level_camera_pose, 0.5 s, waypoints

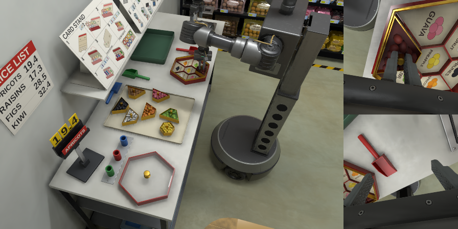R 164 983 1631, 0 100 0, 56 0 83, 110. L 191 1134 1314, 0 100 0, -99 0 11, 13. Base. Camera 1186, 0 78 63, 100 1 0
R541746658500600500556500583110 L548783579500600500401500511013 B500500500

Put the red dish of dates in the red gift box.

L548784579500600499401500511032
